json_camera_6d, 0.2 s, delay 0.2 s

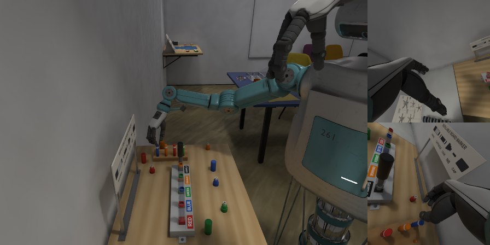R -121 83 1075, 0 91 42, -63 32 -70, 26, tips 15 26 124, 24 67 125, 6 67 126. L 189 -90 380, 1 90 43, 85 -23 47, 96, tips 15 12 123, 21 -106 124, 4 -106 125. Base. Camera 1465, -1 -90 -43
{"right": {"position": [-0.121, 0.083, 1.075], "rotation": [0.773, 0.262, -0.577, -0.634, 0.325, -0.702], "gripper": 0.026, "thumb": [0.015, 0.026, 0.124], "index": [0.024, 0.067, 0.125], "middle": [0.006, 0.067, 0.126]}, "left": {"position": [0.189, -0.090, 0.380], "rotation": [-0.527, -0.362, 0.769, 0.850, -0.231, 0.474], "gripper": 0.096, "thumb": [0.015, 0.012, 0.123], "index": [0.021, -0.106, 0.124], "middle": [0.004, -0.106, 0.125]}, "base": [0.000, 0.000, 0.000]}

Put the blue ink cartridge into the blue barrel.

{"right": {"position": [-0.130, 0.087, 1.113], "rotation": [0.773, 0.265, -0.576, -0.634, 0.335, -0.697], "gripper": 0.026, "thumb": [0.015, 0.026, 0.124], "index": [0.024, 0.067, 0.125], "middle": [0.005, 0.067, 0.126]}, "left": {"position": [0.189, -0.090, 0.380], "rotation": [-0.528, -0.361, 0.769, 0.850, -0.232, 0.474], "gripper": 0.096, "thumb": [0.015, 0.012, 0.123], "index": [0.021, -0.106, 0.124], "middle": [0.004, -0.106, 0.125]}, "base": [0.000, 0.000, 0.000]}
